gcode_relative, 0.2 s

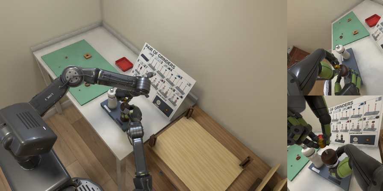R 519 92 109, -12 79 -61, 99 15 0, 41, tips 15 17 124, 24 73 126, 7 73 125, -10 43 56, -22 42 51. L 520 101 207, 2 1 -100, 30 -95 0, 11, tips 15 -33 124, 24 -59 125, 6 -60 125, -10 -43 56, -22 -42 51. Base. Camera 82 -447 1113, 46 44 -78, 75 -65 7

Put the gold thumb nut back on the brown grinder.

T1 G91 G1 X0.0 Y0.4 Z0.0 A0.0 B0.0 C0.0 S26.0
T2 G91 G1 X-0.2 Y-0.4 Z-2.7 A0.0 B0.0 C0.0 S0.0
